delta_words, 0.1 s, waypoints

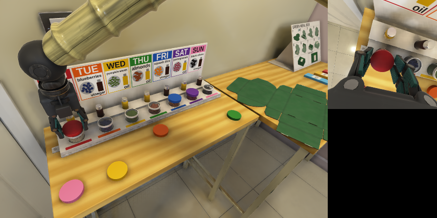R -274 384 385, -9 98 15, 84 0 54, 58. Base. Camera 1328, 3 62 79, 100 -5 0

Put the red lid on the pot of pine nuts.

R down 14 away 2 tipaway 1 tipleft 1 close 4 B500500500
